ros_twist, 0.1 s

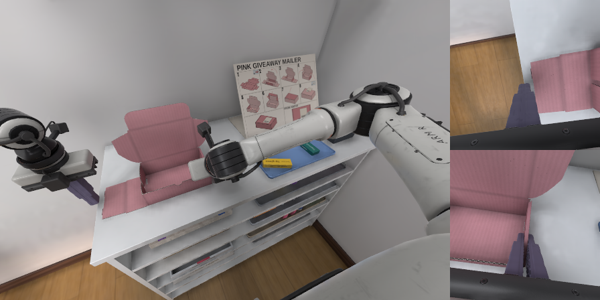R 518 -115 32, 65 1 -76, 2 -100 0, 6. L 531 221 25, 8 0 -100, 1 -100 0, 0. Base. Head -22 42. Camera 147 -31 450, 69 -28 -67, -37 -93 0

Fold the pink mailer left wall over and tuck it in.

right_twist: {linear: {x: 0.000, y: 0.000, z: 0.000}, angular: {x: 0.00, y: 0.00, z: 0.00}}
right_gripper: {position: 0.002}
left_twist: {linear: {x: -0.011, y: -0.007, z: -0.036}, angular: {x: 0.00, y: -0.01, z: 0.04}}
left_gripper: {position: 0.001}
cmd_vel: {linear: {x: 0.000, y: 0.000}, angular: {z: 0.00}}
head: {pan: 0.00, tilt: 0.00}
